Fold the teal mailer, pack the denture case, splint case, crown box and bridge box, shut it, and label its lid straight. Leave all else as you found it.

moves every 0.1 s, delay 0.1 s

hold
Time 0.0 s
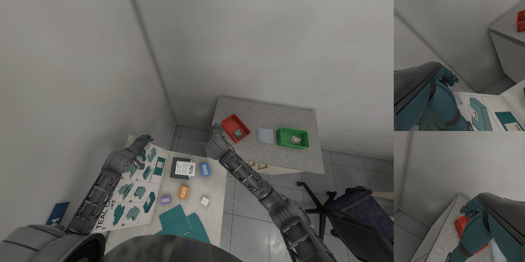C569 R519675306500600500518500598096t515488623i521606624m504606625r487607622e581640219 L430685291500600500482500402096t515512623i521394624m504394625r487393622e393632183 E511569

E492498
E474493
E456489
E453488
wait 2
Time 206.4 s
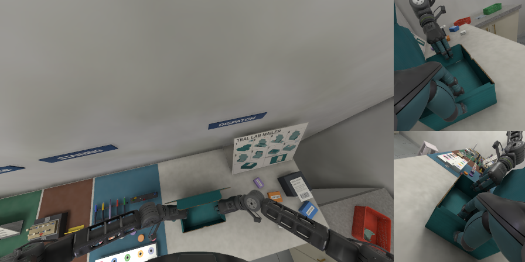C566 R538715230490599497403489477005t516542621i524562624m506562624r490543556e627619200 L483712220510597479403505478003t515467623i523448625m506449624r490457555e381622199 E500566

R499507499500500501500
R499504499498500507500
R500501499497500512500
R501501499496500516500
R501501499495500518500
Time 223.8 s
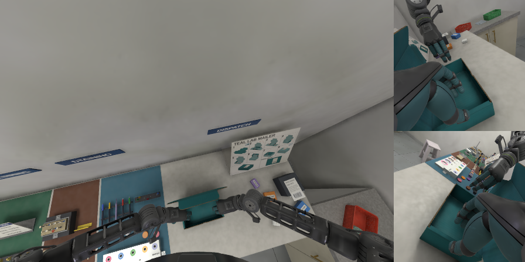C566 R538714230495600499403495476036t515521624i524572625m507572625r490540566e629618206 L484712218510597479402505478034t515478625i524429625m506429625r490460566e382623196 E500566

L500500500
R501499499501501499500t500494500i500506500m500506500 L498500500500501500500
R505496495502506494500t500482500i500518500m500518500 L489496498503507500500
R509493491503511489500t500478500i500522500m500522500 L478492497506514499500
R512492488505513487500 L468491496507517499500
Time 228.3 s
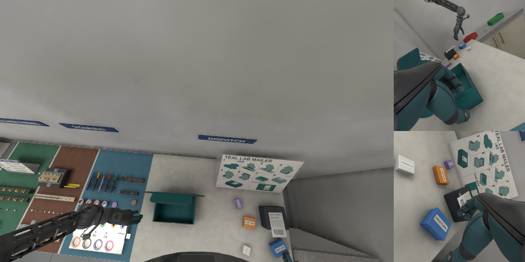C566 R617714170545588516467500594081t515498624i524595625m507595625r490540566e632595175 L421709220526597498404526509034t515478625i524429625m506429625r490460566e359587205 E500566

hold
hold
hold
hold
hold
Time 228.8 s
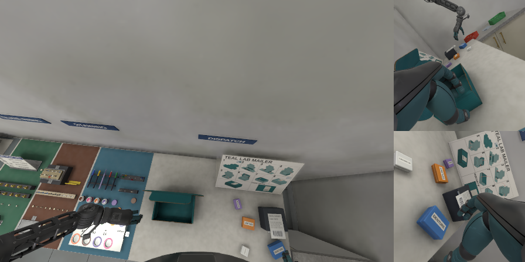C566 R615714168545588516468500595081t515498624i524595625m507595625r490540566e633595175 L419709221526597497404526510034t515478625i524429625m506429625r490460566e359587206 E500566

hold
R496518509500498500500t500501500i500499500m500499500
R492536517499496500500t500506501i500497501m500497501
R490543520t500501500i500499500m500499500
R492537515500498501500t500505500i500497500m500497500
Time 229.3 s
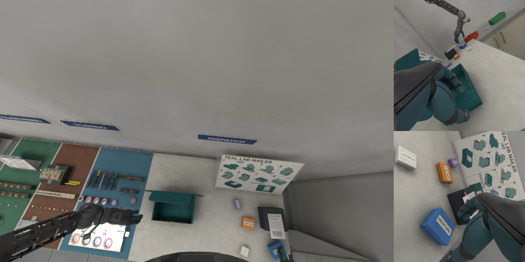C566 R612723173544588517465500593077t515501625i524593626m507593625r490540566e630600174 L419709221526597497404526510034t515478625i524429625m506429625r490460566e359587205 E500566

R496531509t500501500
R498525506t500504500m500497500
R499514502t500499500m499500500
hold
R500500499m500501500
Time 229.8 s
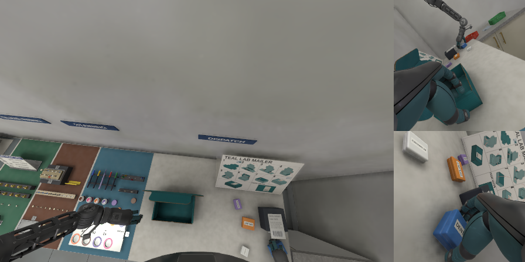C566 R611736177543588518464499593072t515504625i524591625m506591625r490540566e623610172 L419709221526597497404526510034t515478625i524429625m506429625r490460566e359587205 E500566

Rt500504500i500495500m500495500
Rt500504500
Ri500495500m500495500
Rt500504500i500495500m500495500
Ri500495500m500495500
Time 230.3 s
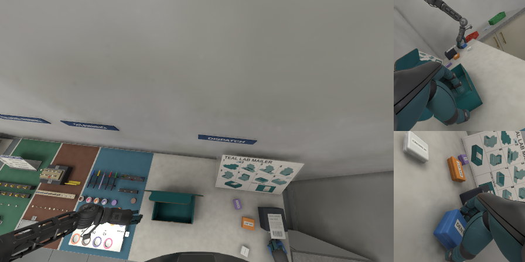C566 R611736177543588517464500593065t515506625i524586625m506586625r490540566e623610172 L419709221526597497404526510034t515478625i524429625m506429625r490460566e359587205 E500566

Rt500503500i500495500m500495500
Rt500504500i500495500m500495500
Rt500504500i500495500m500495500
Rt500499500i499500500m500495500
Rt500503500i500499500m500499500
Rt500509499i500497499m500498499r500501498
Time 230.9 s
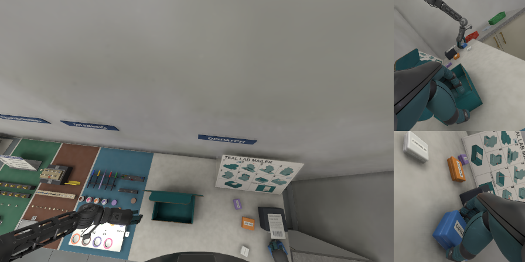C566 R611736177543588517464500593056t515508625i524580625m506579626r490540566e623610172 L419709221526597497404526510034t515478625i524429625m506429625r490460566e359587205 E500566

Rt501515499i500494500m500496499r500500497
Rr500500497
Rt500514499i499492500m500492499r500500497
Ri499491499r500500497
hold
Rr500501497
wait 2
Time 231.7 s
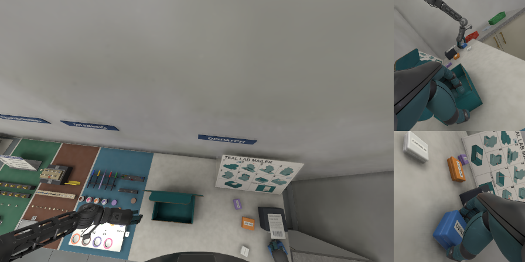C566 R611736177543588517464500593053t515510625i524579626m506579626r490541559e623610172 L419709221526597497404526510034t515478625i524429625m506429625r490460566e359587205 E500566

Rt501514499i499493499r500501498
hold
hold
Rr500501499
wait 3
R502483493
R502466488499500499500
R493461489498498499500
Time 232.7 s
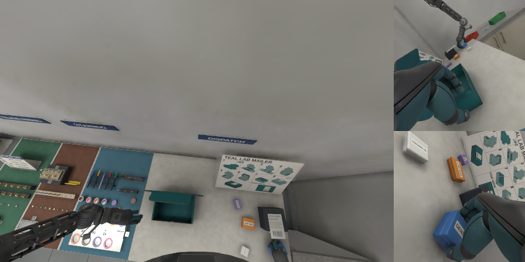C566 R611734176543588517464499593053t515510625i523579625m506579626r490543556e624608172 L419709221526597497404526510034t515478625i524429625m506429625r490460566e359587205 E500566

R478468498498495499500
R462476507498493498500
R453482511497492498500
R449486515497491499500
R448487516497490500500
